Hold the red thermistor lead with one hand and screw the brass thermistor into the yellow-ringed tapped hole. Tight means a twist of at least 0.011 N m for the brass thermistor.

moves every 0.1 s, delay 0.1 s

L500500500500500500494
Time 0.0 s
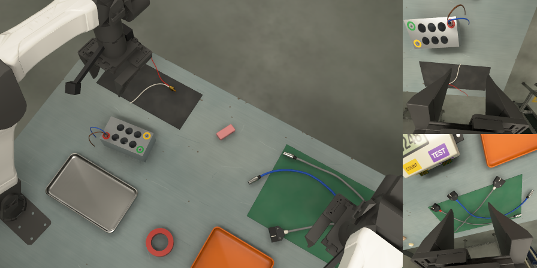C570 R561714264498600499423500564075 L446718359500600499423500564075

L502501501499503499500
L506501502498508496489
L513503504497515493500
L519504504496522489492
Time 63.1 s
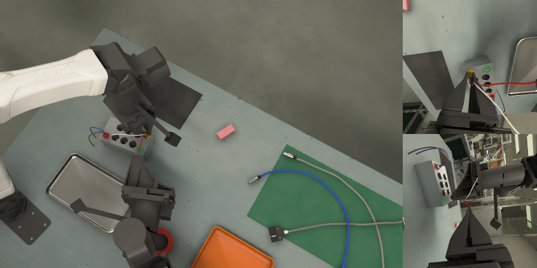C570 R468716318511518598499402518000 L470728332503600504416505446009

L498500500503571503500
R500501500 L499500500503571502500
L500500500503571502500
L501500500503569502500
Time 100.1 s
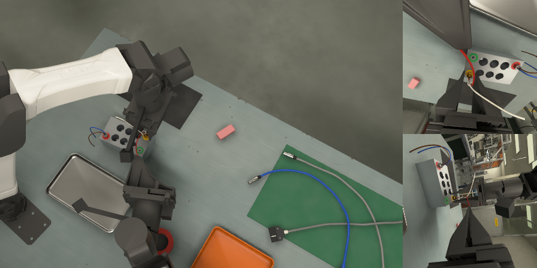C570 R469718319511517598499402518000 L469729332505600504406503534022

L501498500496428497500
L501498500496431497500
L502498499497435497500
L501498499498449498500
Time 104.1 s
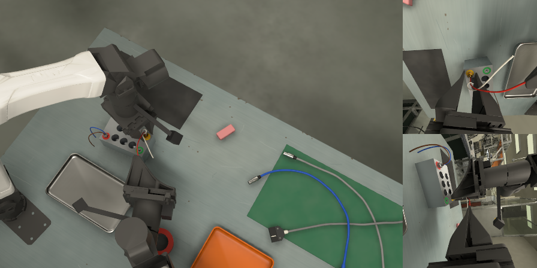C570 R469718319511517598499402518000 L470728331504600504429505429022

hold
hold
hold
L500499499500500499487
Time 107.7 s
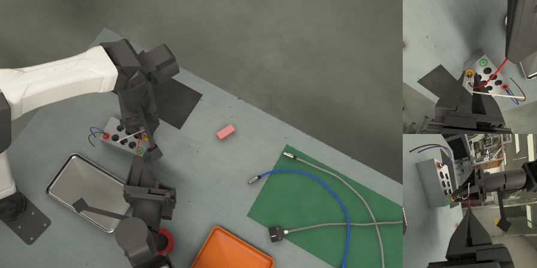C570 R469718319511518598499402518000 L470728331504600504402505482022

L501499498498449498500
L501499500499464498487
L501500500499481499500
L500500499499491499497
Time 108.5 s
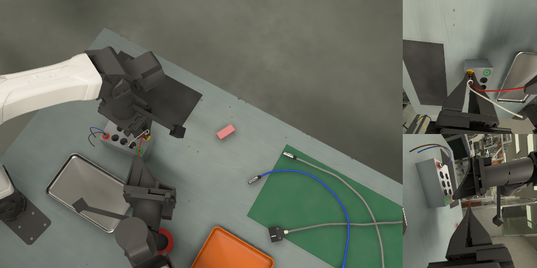C570 R469718319511518598499402518000 L470728331504600503437505423009

L498500500502553503500
L498500499503564503500
L498500501503569503500
R500500502 L498500501503571503500
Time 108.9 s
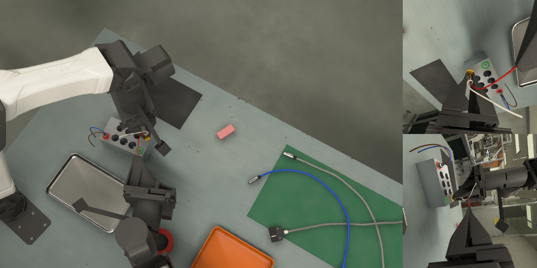C570 R469718319511518598499402518000 L469728331504600504404505473009

L499500501503572503500
L499500501503572503500
L499500501503569503500
R500500501 L500500501503565503500
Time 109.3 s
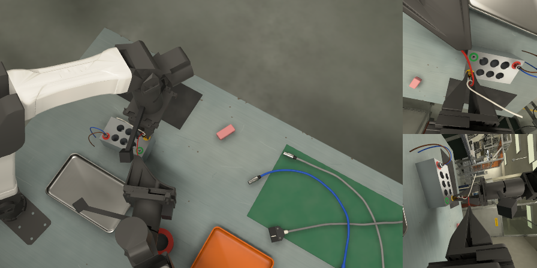C570 R469719319511518598499402518000 L470729331505600504416502554009

L500500502503552502500
L500500502502538501513
L500500501502522501500
L499500501501511501500
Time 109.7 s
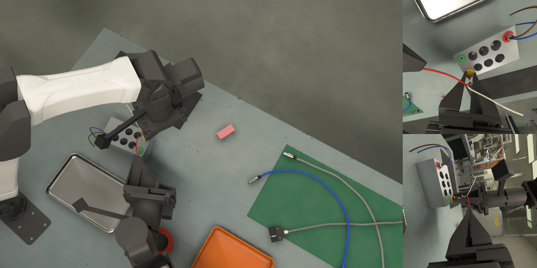C570 R469718319511517598500402518000 L470729331506600504460499592022

hold
L499500500500498501500
L498500500499482500500
L497500500499463500500
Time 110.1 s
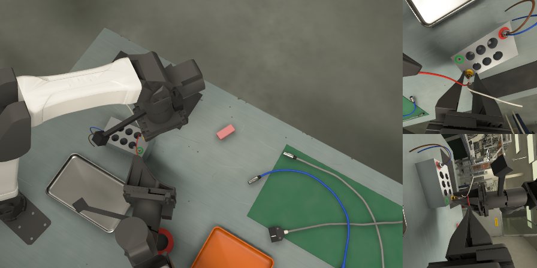C570 R469718319511517598500402518000 L470729332506600504462499593022

L498500501498445499500
L499500502497435498500
L500498501497430497500
L500497500497428497500
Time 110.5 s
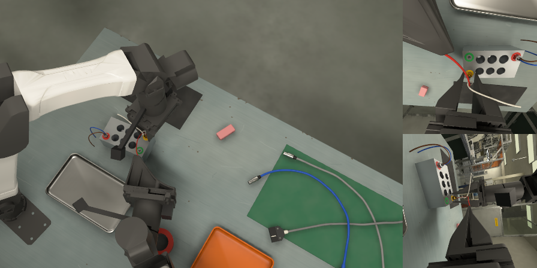C570 R469718319511517598500402518000 L469729332505600504415502553022

L500497499497428497500
L500498499496429497500
L501499499496431497500
L502499498497437497500
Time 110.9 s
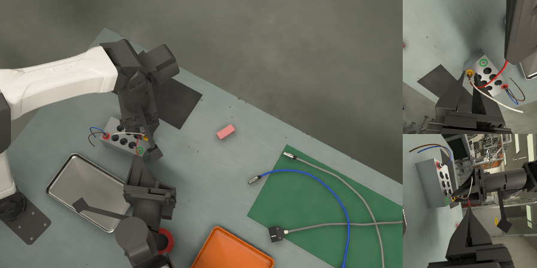C570 R469718319511517598500402518000 L470728331504600504404505472022

L502498499498450498500
L500498500498465499486
L501499500499480499500
hold
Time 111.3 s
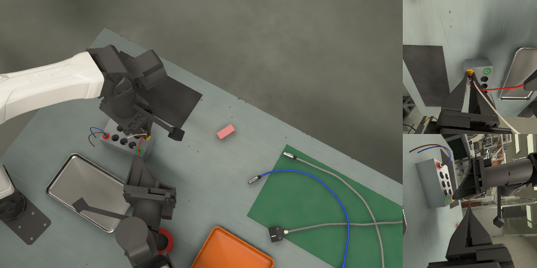C570 R469718319511517598500402518000 L470728331504600503434505425010

hold
L500500500500502499500
L499500501501516501500
L498501501502534502500
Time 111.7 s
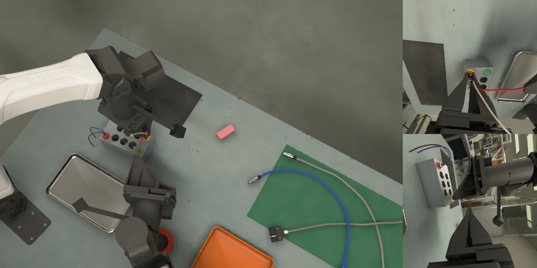C570 R469718319511517598500402518000 L470728331504600503437505422009

R500501502 L498501500502552503500
L499501499502564503500
L499501500502569503500
L498501501502571503500
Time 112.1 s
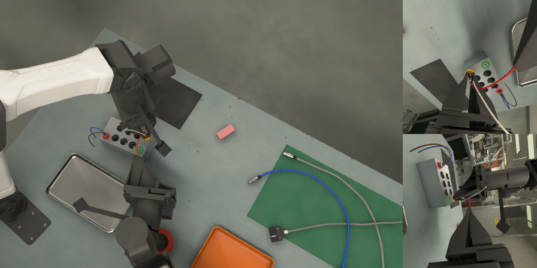C570 R469719319511518598499402518000 L470728331503600504407505464009

L498500501502571503500
L499501501503572503500
L499500501503569503500
L499500501502565503500
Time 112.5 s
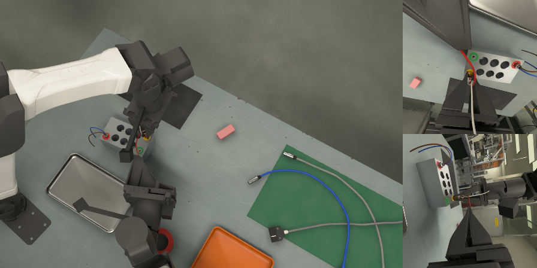C570 R469719319511518598499402518000 L470729331505600504416502554009

L500501501502552502500
L500501502502538501513
L500501501502522501500
L499501501
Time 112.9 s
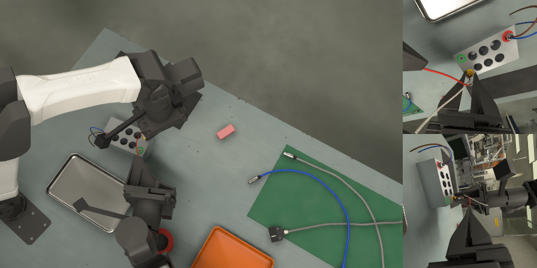C570 R469719319511518598499402518000 L470728331506600504460499592022

hold
L499501499500501501500
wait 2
L498501501499482500500
L496500500498462500500
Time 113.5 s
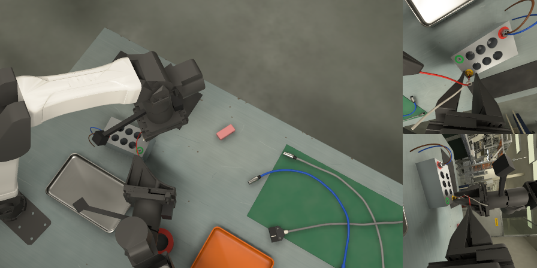C570 R469719319511518598499402518000 L470729331506600504465499594022

L497500500498444499500
L499500501497435498500
L500499501497430497500
L500498501497429497500
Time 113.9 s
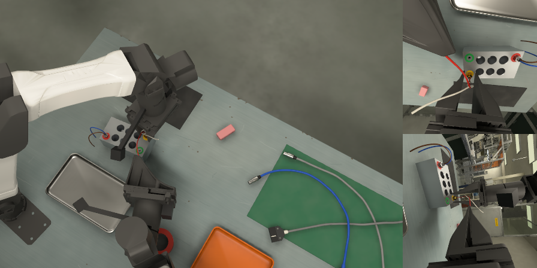C570 R469719319511518598499402518000 L469729331505600504415502553022

L500497500497428497500
L501497500496429497500
L501498499496431497500
L501499499497436498500
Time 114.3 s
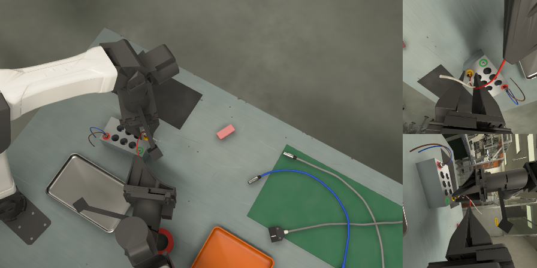C570 R469719319511518598499402518000 L470728331505600504402505482022

L501499499498450498500
L500499501499465498486
L500499501500481499500
L500499500500491499500
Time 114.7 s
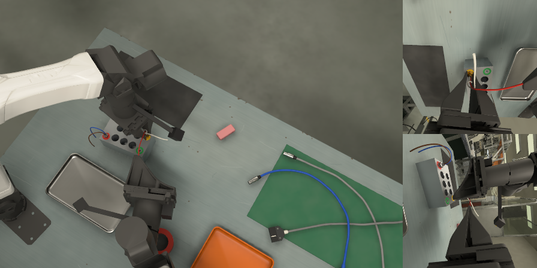C570 R469719319511518598499402518000 L470728331504600504434506425010

hold
L500499500500502500500
L499500500501517501500
R500500501 L498500501501534503500
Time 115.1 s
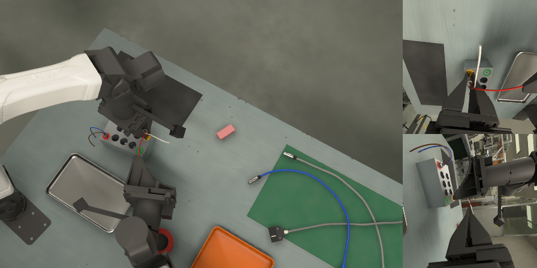C570 R469719319511518598499402518000 L470728331504600503436505423009

L498500500502552503500
L498500499502564503500
L498500499502569503500
L498500500502571503500
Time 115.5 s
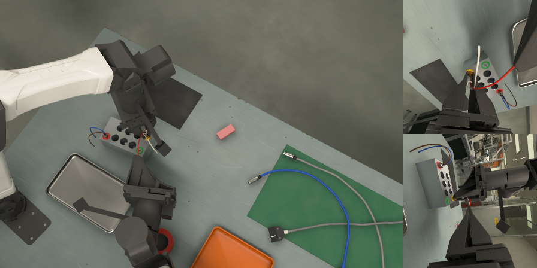C570 R469719319511518598500402518000 L470728331504600504404505474009

L499500500503571503500
L499500500503572503500
L499500500503569503500
L500500500502565502500
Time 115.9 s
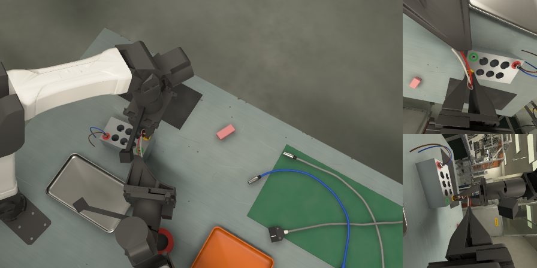C570 R469719319511518598500402518000 L470729331505600504411502545009

L500500500502553502500
L500500500502539502513
R500500502 L499500500501522501500
hold
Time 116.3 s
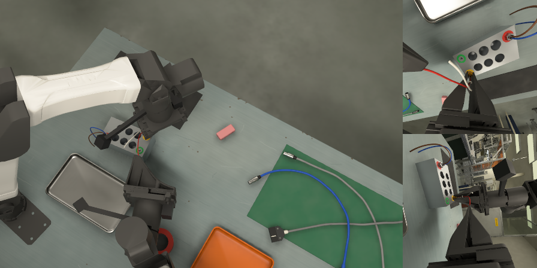C570 R469719319511518598499402518000 L470729331506600504460499592020

hold
R500499501 L499501499500498501500
L497500500499482501500
L496500499498464500500
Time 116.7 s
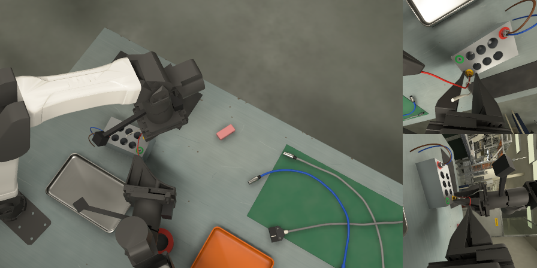C570 R469719319511518598499402518000 L470729332506600504463498593022

L498500500497446499500
L499500501497435498500
L499499501497430498500
L500498500497428497500
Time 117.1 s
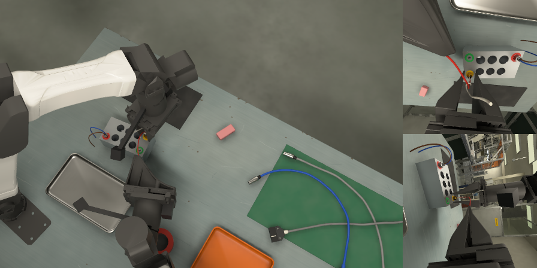C570 R469719319511518598499402518000 L469729332505600504415502553022

L500497500497429497500
L501497501497429497500
L501498500497431497500
L501498499497436497500
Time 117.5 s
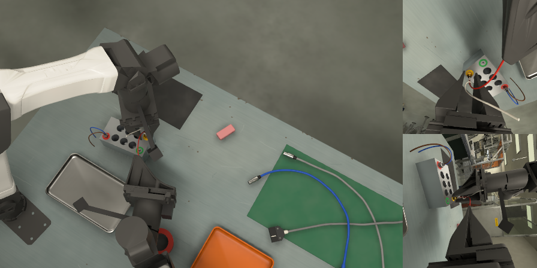C570 R469719319511518598499402518000 L470728331504600504404505472022

L500499499497449498500
L500499501498465498486
L501499501499480499500
L500499501500491499500
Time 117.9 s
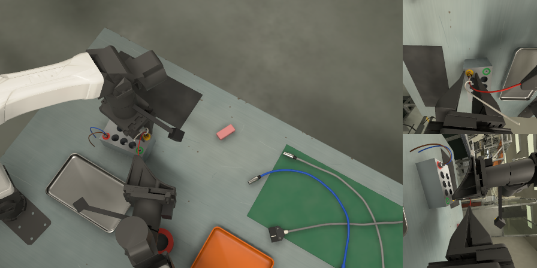C570 R469719319511518598499402518000 L470728331504600503434505425012

hold
L500499499500502499500
L499500500501516501500
L498500501501534502500
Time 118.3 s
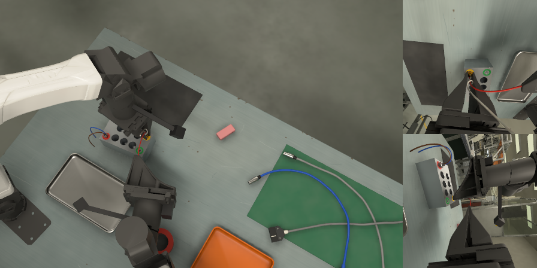C570 R469719319511518598499402518000 L470728331504600503437505423009

L498500500502552503500
L498500499502563503500
L498500499502569503500
R500500502 L498500500503571503500
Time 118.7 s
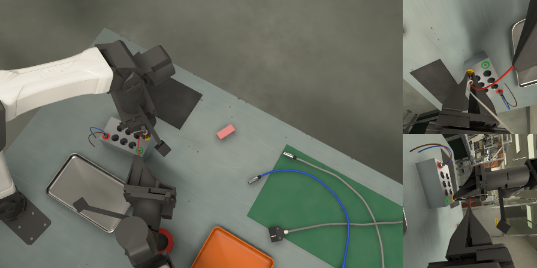C570 R469719319511518598499402518000 L470728331504600504407505464009

L499500500503572503500
L499500500503571503500
L499500500503569503500
L500500500503565503500
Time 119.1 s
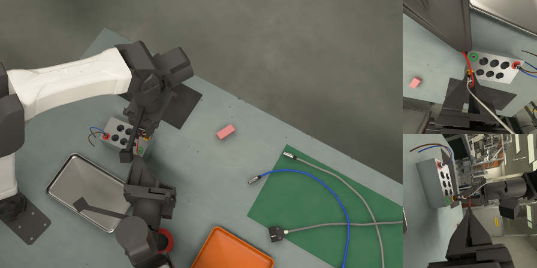C570 R469719319511518598499402518000 L470729331505600504416502554009

L500500501502552502500
L500500500502538501513
L500500500501522501500
L499500500
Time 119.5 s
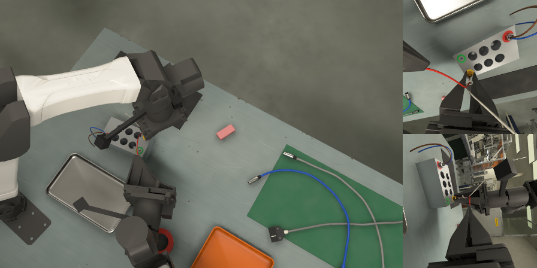C570 R469719319511518598499402518000 L470729331506600504460499592022

hold
L500500500500498501500
L498500500499482500500
L497500500499463500500
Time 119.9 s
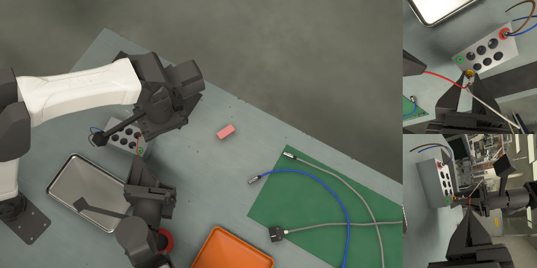C570 R469719319511518598499402518000 L470729331506600504462499593022

L497500502498446499500
L498499502497435498500
L499498502497431497500
L500498501497429497500
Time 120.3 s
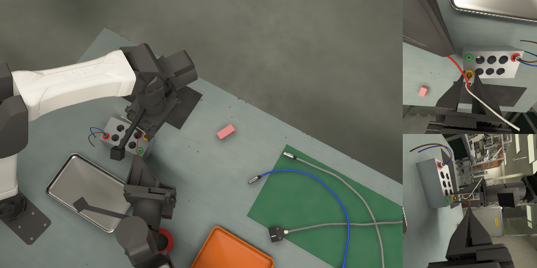C570 R469719319511518598499402518000 L469729332505600504415502553022

L501498500497428497500
L501498499496428497500
L501498499496431497500
L501498499497436497500
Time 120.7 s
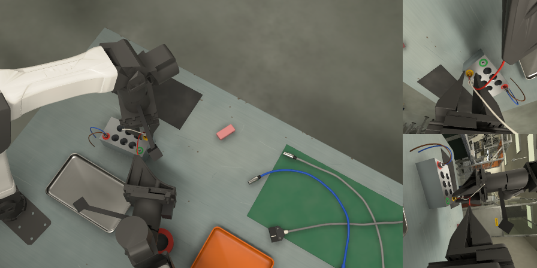C570 R469719319511518598499402518000 L470728331504600504404505472022

L501499499498450498500
L500499501499464499500
L500499500499480499500
L501499500
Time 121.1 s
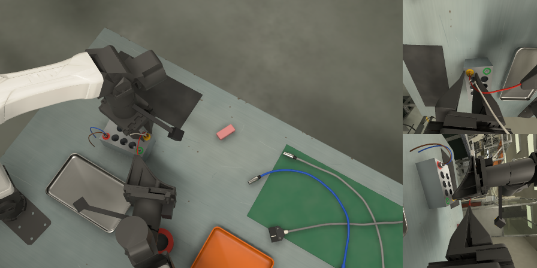C570 R469719319511518598499402518000 L470728331504600504434505425022

hold
hold
L500499499500500499486
hold
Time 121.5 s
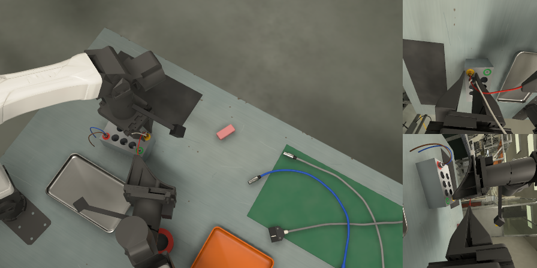C570 R469719319511518598499402518000 L470728331504600503438505422022

hold
hold
L501500499500503500500
L499500500501516501500
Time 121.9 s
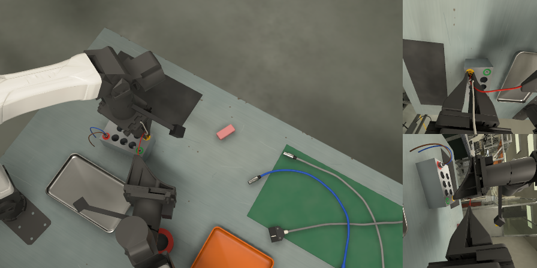C570 R469719319511518598499402518000 L470728331504600503437505422009

L498500501501533502500
R500500502 L498501500502552503500
L499501499502564504500
L498501499502570503500
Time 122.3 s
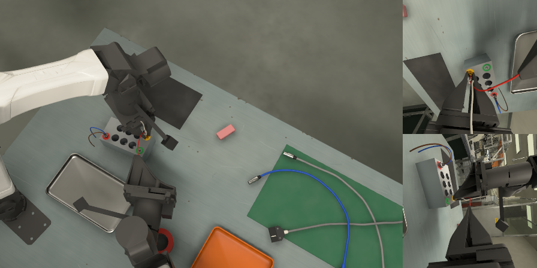C570 R469719320511518598499402518000 L469728331504600504411505454009

L498500500502572503500
L498501500503572503500
L498500500503572503500
L499500500503569503500
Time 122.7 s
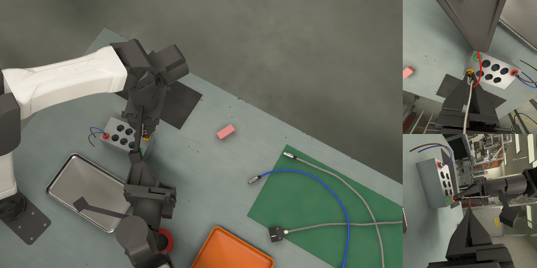C570 R469719320511518598499402518000 L470729331505600504407503536009

L499500500502564504500
L499501500502552503500
L499501501502538502513
L498501501501522502500
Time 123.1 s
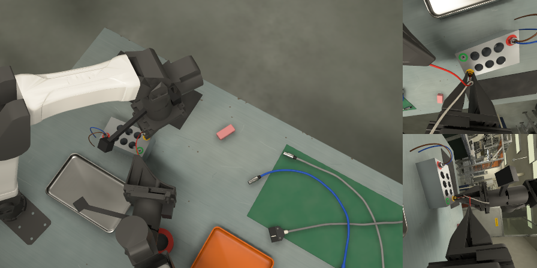C570 R469719320511518598499402518000 L470729331506600504452500588009

L498501500
hold
L499500500500498500500
L498500501500482500500
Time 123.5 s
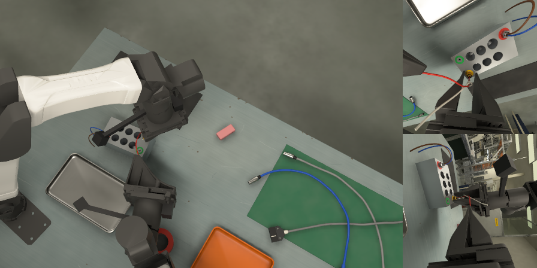C570 R469719320511518598499402518000 L470729331506600503464499593022

L497500500499464500500
L497500501498446499500
L499499502498436498500
L500498502497431497500
